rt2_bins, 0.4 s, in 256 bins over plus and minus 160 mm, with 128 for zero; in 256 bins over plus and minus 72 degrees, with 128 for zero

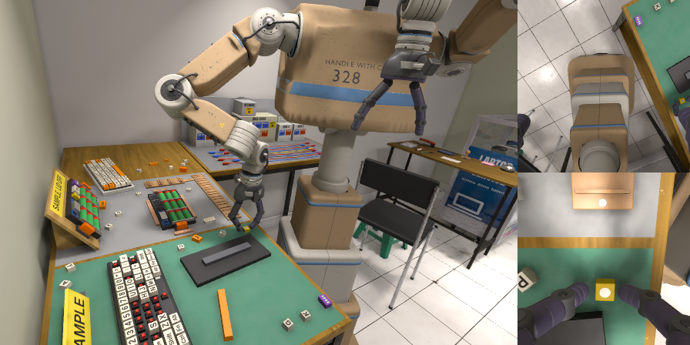R 140 -296 20, -1 0 -100, -39 92 0, 24, tips 0 -21 146, 0 20 147. L 283 -27 380, 0 0 -100, 0 -100 0, 126, tips 0 75 146, 0 -74 147. Base. Camera 827 -379 482, -91 14 -38, 10 99 11

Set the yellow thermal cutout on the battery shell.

0 128 128 127 128 128 128 220 128 132 128 128 124 128 128 128 128 128 128 128 0 128 128 128 128 128 128 128 128 128
